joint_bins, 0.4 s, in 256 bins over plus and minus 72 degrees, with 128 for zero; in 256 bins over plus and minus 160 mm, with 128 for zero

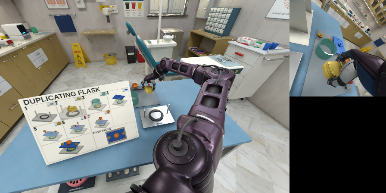R joints 68 100 -77 80 118 -52 -41, 375 -557 114, 0 -1 -100, 98 20 -1, 56, tips 13 6 104, 20 73 106, 5 76 105, -9 35 47, -18 35 43. Torso joints 621. Base. Head -57 41. Camera 95 -75 530, 41 -63 -66, -84 -54 0

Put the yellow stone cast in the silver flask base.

124 139 134 152 98 137 184 128 128 128 128 128 128 128 128 128 128 128 128 128 128 128 128 128 128 128 128 128 128
